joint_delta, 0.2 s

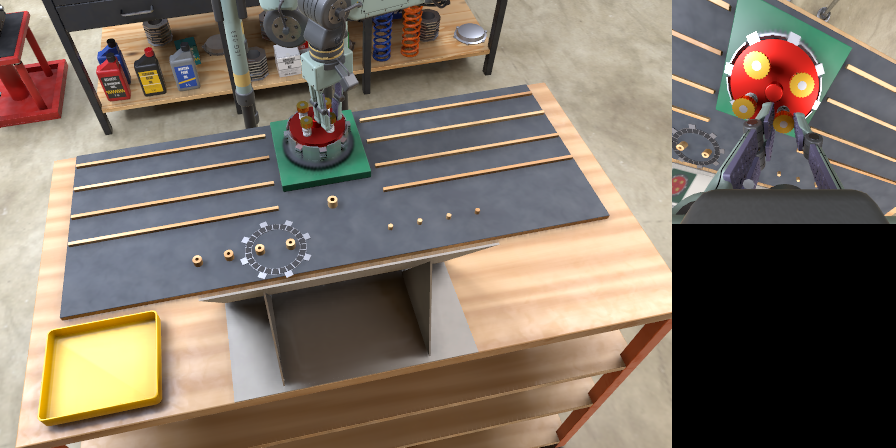R joints -72 107 60 124 59 103 -83, 558 29 139, 0 0 -100, -39 92 0, 23. Torso joints 563. Base. Camera 1438 -110 926, -60 10 -79, 20 98 -3

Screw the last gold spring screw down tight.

R507491494498503512809489 T498 B500500500
